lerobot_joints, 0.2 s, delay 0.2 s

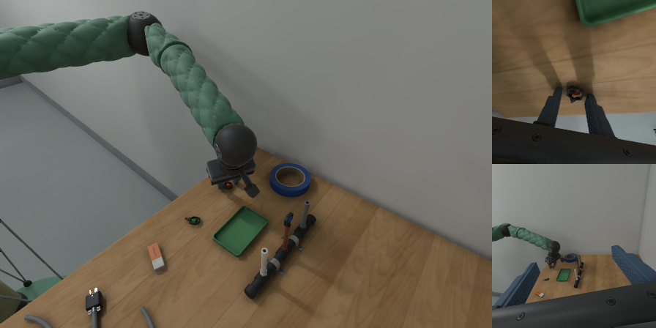R joints 45 54 -12 103 -58 60 -43, 790 -361 1221, 38 92 -7, 92 -37 8, 110. L joints 92 39 -104 94 -94 102 -8, 792 250 835, -19 38 -90, -90 -44 0, 35. Torso joints 591. Camera 892 -255 1337, -7 76 -65, 100 8 -2
{"right_j1.pos": 44.6, "right_j2.pos": 53.6, "right_j3.pos": -12.3, "right_j4.pos": 102.8, "right_j5.pos": -58.2, "right_j6.pos": 59.9, "right_j7.pos": -43.4, "right_grip.pos": 100, "left_j1.pos": 91.6, "left_j2.pos": 38.6, "left_j3.pos": -104.0, "left_j4.pos": 94.2, "left_j5.pos": -93.6, "left_j6.pos": 101.6, "left_j7.pos": -8.3, "left_grip.pos": 32, "t1.pos": 591.4}

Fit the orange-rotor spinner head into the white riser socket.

{"right_j1.pos": 44.6, "right_j2.pos": 53.6, "right_j3.pos": -12.3, "right_j4.pos": 102.8, "right_j5.pos": -58.2, "right_j6.pos": 59.8, "right_j7.pos": -43.4, "right_grip.pos": 100, "left_j1.pos": 91.6, "left_j2.pos": 38.6, "left_j3.pos": -104.0, "left_j4.pos": 94.2, "left_j5.pos": -93.6, "left_j6.pos": 101.6, "left_j7.pos": -8.3, "left_grip.pos": 0, "t1.pos": 591.4}
